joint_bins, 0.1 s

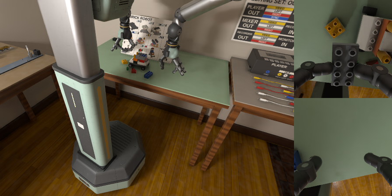R joints 84 51 -125 124 -58 -25 -112, 342 -244 815, 0 0 -100, -1 -100 0, 60, tips 0 -39 145, 23 99 132, 0 38 146, -23 103 129. L joints 83 21 -115 123 -71 -21 -64, 329 80 851, 1 0 -100, 27 -96 0, 25, tips 0 23 129, 23 -78 145, 0 -20 130, -23 -87 142. Torso joints 797. Base. Camera -510 -574 1299, 68 37 -63, 52 -85 7

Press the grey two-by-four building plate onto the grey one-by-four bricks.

128 128 128 128 128 128 128 121 128 128 128 128 128 128 128 128 128 128 128 128 128 115 131 113 127 134 124 21 128 128 128 128 128 128 128 128 128 128 128 128 128 128 128 128
